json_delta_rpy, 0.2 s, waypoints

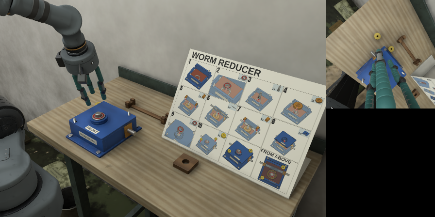R 453 146 104, 27 12 -96, 96 3 27, 48. Camera -104 -605 629, 65 53 -54, 62 -78 -1

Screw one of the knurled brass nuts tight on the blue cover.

{"arm": {"position": {"x": 23.3, "y": 36.5, "z": -6.0}, "rotation": {"roll": 1.7, "pitch": -9.2, "yaw": 5.9}}}
